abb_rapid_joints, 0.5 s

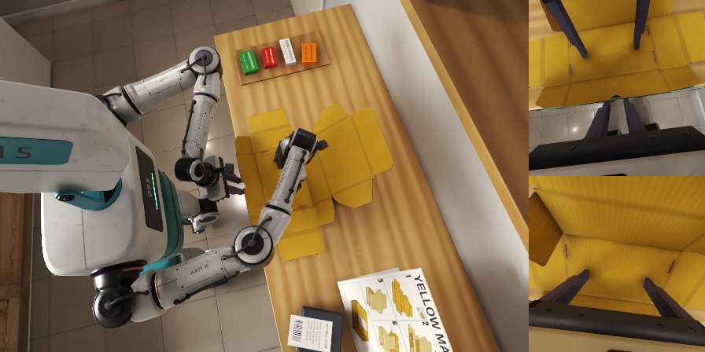R joints 89 -3 -97 52 105 -92 57, 482 32 877, -24 1 -97, -4 -100 0, 128. L joints 90 18 -100 133 62 -93 114, 336 38 886, 39 -1 -92, -4 -100 0, 30. Torso joints 343. Base. Camera 410 -283 1852, 1 33 -94, 96 -26 -8
T_ROB_R: MoveAbsJ [88.5,-3.3,-96.7,51.6,104.7,-91.6,56.7], vmax, fine, tool0;
T_ROB_R: g_MoveTo 127.6;
T_ROB_L: MoveAbsJ [89.5,18.0,-99.6,133.4,62.3,-92.7,114.1], vmax, fine, tool0;
T_ROB_L: g_MoveTo 30.0;
Set_torso [343.0];
Set_base [0.0,0.0,0.0];

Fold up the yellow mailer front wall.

T_ROB_R: MoveAbsJ [86.9,-4.0,-97.4,50.1,104.2,-90.7,55.7], vmax, fine, tool0;
T_ROB_R: g_MoveTo 127.7;
T_ROB_L: MoveAbsJ [92.1,19.9,-101.5,127.2,53.3,-89.9,108.0], vmax, fine, tool0;
Set_torso [345.0];
Set_base [0.2,0.0,0.0];
